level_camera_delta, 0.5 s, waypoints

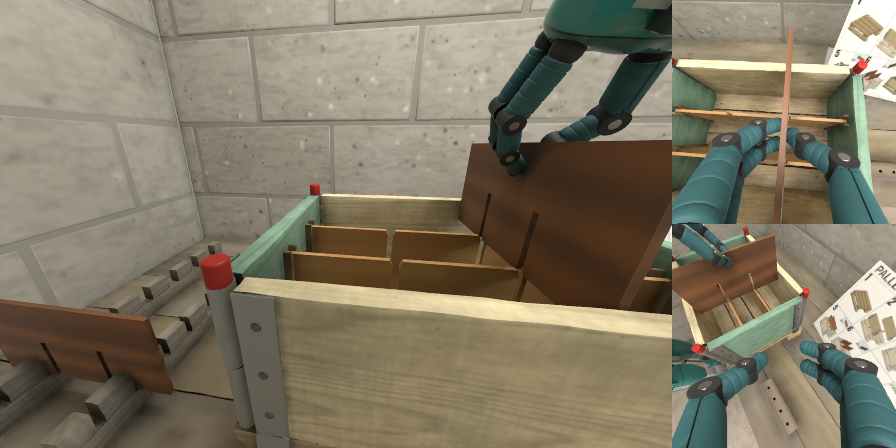R 454 -23 183, -52 74 42, 62 0 78, 34, tips 0 -26 145, 12 25 147, -12 25 147. L 189 12 235, 1 86 52, 99 6 -12, 0, tips 0 8 145, 12 -8 146, -12 -8 146. Base. Head 3 20. Camera 1076, 0 34 94, 100 0 0

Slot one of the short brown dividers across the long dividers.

R500500500500500500501t500499501i500500500m500500500 L500563498501500500500t500470481i500525486m500524486 B500500500 E499500
